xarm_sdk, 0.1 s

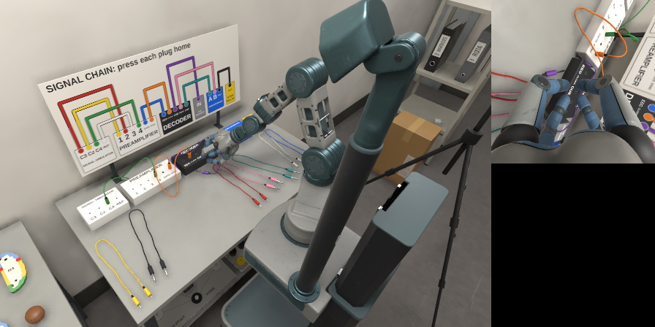R 555 -12 106, 56 38 -73, 83 -25 51, 24, tips 0 -22 158, 22 0 158, 0 22 157, -21 0 158. Base. Camera -173 575 965, 48 -54 -70, -71 -70 6
arm.set_servo_cartesian([554.6, -12.1, 106.3, 145.3, -27.3, 90.8])
arm.set_gripper_position(128)
arm.move_thumb(0.0, -21.6, 157.6)
arm.move_index(21.5, 0.0, 157.5)
arm.move_middle(0.0, 21.6, 157.5)
arm.move_ring(-21.5, 0.0, 157.7)
base.move(0.0, 0.0, 0.0)

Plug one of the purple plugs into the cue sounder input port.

arm.set_servo_cartesian([564.8, -13.0, 79.1, 146.9, -28.8, 88.0])
arm.set_gripper_position(125)
arm.move_thumb(0.0, -21.5, 158.1)
arm.move_index(21.2, 0.0, 157.6)
arm.move_middle(0.0, 21.9, 157.4)
arm.move_ring(-21.1, 0.0, 157.7)
